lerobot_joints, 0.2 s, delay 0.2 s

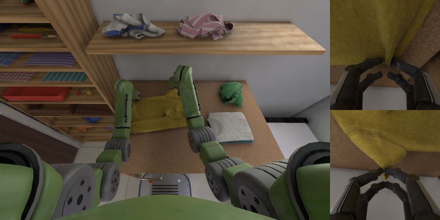R joints -13 15 34 69 149 100 59, 689 -56 907, 55 13 -83, -23 97 0, 0, tips 18 -9 144, 18 6 143, -18 5 143, -18 -5 143. L joints 2 11 21 80 30 -104 -53, 641 225 821, 43 5 -90, -12 99 0, 15, tips 18 18 143, 18 -13 142, -18 -13 142, -18 13 142. Torso joints 669. Base. Head 0 57. Camera 104 1 1502, 54 0 -84, 0 -100 0
{"right_j1.pos": -13.1, "right_j2.pos": 14.9, "right_j3.pos": 33.7, "right_j4.pos": 68.7, "right_j5.pos": 149.3, "right_j6.pos": 99.7, "right_j7.pos": 59.1, "right_grip.pos": 0, "right_thumb_x.pos": 18.2, "right_thumb_y.pos": -9.2, "right_thumb_z.pos": 144.1, "right_index_x.pos": 18.4, "right_index_y.pos": 5.6, "right_index_z.pos": 142.9, "right_middle_x.pos": -18.4, "right_middle_y.pos": 5.0, "right_middle_z.pos": 143.0, "right_ring_x.pos": -18.4, "right_ring_y.pos": -4.7, "right_ring_z.pos": 143.3, "left_j1.pos": 1.7, "left_j2.pos": 11.5, "left_j3.pos": 20.7, "left_j4.pos": 79.9, "left_j5.pos": 30.3, "left_j6.pos": -104.0, "left_j7.pos": -52.6, "left_grip.pos": 12, "left_thumb_x.pos": 18.1, "left_thumb_y.pos": 18.1, "left_thumb_z.pos": 143.3, "left_index_x.pos": 18.4, "left_index_y.pos": -13.3, "left_index_z.pos": 142.0, "left_middle_x.pos": -18.4, "left_middle_y.pos": -13.1, "left_middle_z.pos": 142.0, "left_ring_x.pos": -18.4, "left_ring_y.pos": 13.0, "left_ring_z.pos": 141.9, "t1.pos": 669.3, "forward.pos": 0.0, "left.pos": 0.0, "turn_left.pos": 0.0, "pan.pos": 0.0, "tilt.pos": 57.3}

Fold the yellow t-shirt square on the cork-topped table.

{"right_j1.pos": -13.1, "right_j2.pos": 14.9, "right_j3.pos": 33.6, "right_j4.pos": 68.7, "right_j5.pos": 149.3, "right_j6.pos": 99.7, "right_j7.pos": 59.1, "right_grip.pos": 0, "right_thumb_x.pos": 18.2, "right_thumb_y.pos": 10.8, "right_thumb_z.pos": 133.1, "right_index_x.pos": 18.4, "right_index_y.pos": -21.3, "right_index_z.pos": 125.9, "right_middle_x.pos": -18.4, "right_middle_y.pos": -21.2, "right_middle_z.pos": 126.6, "right_ring_x.pos": -18.4, "right_ring_y.pos": 21.9, "right_ring_z.pos": 126.8, "left_j1.pos": 1.7, "left_j2.pos": 11.5, "left_j3.pos": 20.7, "left_j4.pos": 79.9, "left_j5.pos": 30.3, "left_j6.pos": -104.0, "left_j7.pos": -52.6, "left_grip.pos": 23, "left_thumb_x.pos": 18.1, "left_thumb_y.pos": 24.1, "left_thumb_z.pos": 147.0, "left_index_x.pos": 18.4, "left_index_y.pos": -23.0, "left_index_z.pos": 146.3, "left_middle_x.pos": -18.4, "left_middle_y.pos": -22.6, "left_middle_z.pos": 146.6, "left_ring_x.pos": -18.4, "left_ring_y.pos": 22.5, "left_ring_z.pos": 146.5, "t1.pos": 669.3, "forward.pos": 0.2, "left.pos": -0.1, "turn_left.pos": 0.0, "pan.pos": 0.0, "tilt.pos": 57.3}
